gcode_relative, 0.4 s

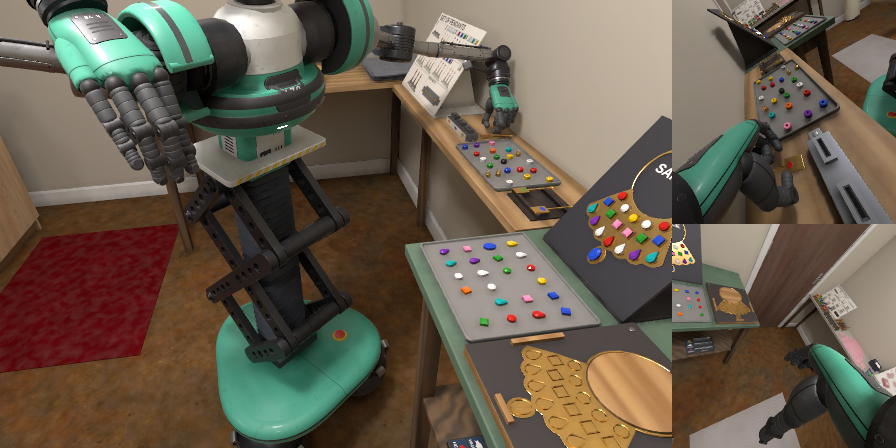R 342 -377 1155, 0 0 -100, 100 0 0, 96, tips 15 -12 123, 21 106 124, 4 106 125, -13 107 122, -28 104 102. L 234 673 816, -10 -12 -99, -80 60 1, 18, tips 17 -24 106, 17 -71 107, 6 -43 74, -10 -40 66, -21 -39 60. Base. Camera 780 -553 1334, -59 59 -55, 73 69 -4

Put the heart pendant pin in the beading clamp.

T2 G91 G1 X-0.2 Y-0.1 Z-4.1 A0.0 B0.0 C0.0 S18.5
